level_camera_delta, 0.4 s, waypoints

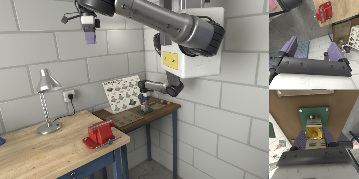R 50 548 1496, 0 100 0, 73 0 -68, 53. L -198 -3 851, 0 100 0, -16 0 99, 94. Base. Camera 618, -2 27 96, 100 6 0

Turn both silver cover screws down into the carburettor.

R500500501500452500509 L500500500 B500500500
